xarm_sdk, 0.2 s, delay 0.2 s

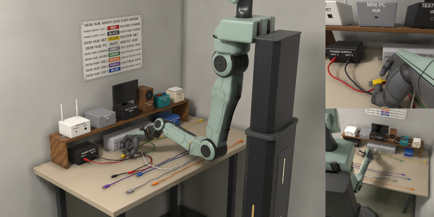R 662 0 798, 25 51 -82, 94 -35 6, 14, tips 22 32 129, 24 79 131, 8 52 90, -13 49 80. Base. Camera -766 1601 1760, 56 -76 -32, -80 -59 0
arm.set_servo_cartesian([661.7, 0.3, 797.7, 175.5, -34.4, 72.3])
arm.set_gripper_position(104)
arm.move_thumb(21.8, 32.3, 129.2)
arm.move_index(23.5, 78.8, 130.6)
arm.move_middle(7.8, 52.2, 89.9)
arm.move_ring(-13.2, 48.7, 80.0)
base.move(0.0, 0.0, 0.0)

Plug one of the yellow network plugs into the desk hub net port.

arm.set_servo_cartesian([668.5, -22.7, 809.7, 175.4, -34.3, 89.1])
arm.set_gripper_position(84)
arm.move_thumb(22.2, 33.3, 127.8)
arm.move_index(23.6, 76.1, 130.3)
arm.move_middle(7.8, 52.2, 89.0)
arm.move_ring(-13.2, 48.7, 80.2)
